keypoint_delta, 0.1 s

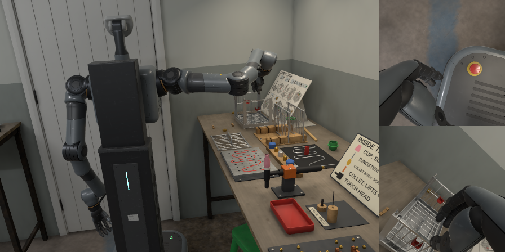R 357 399 1713, 0 100 6, -20 -6 98, 25, tips 17 25 123, 25 66 125, 6 66 124, -13 42 61. L -509 1041 1415, 64 65 -40, 47 -75 -47, 96, tips 17 13 122, 29 -106 123, 6 -107 125, -18 -107 121. Base. Camera 1440, -2 32 95, 100 7 0

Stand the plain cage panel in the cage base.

R500495500502500495500500505t500499500i500503500m500504500r500499505 L500500500m500500500 B500500500
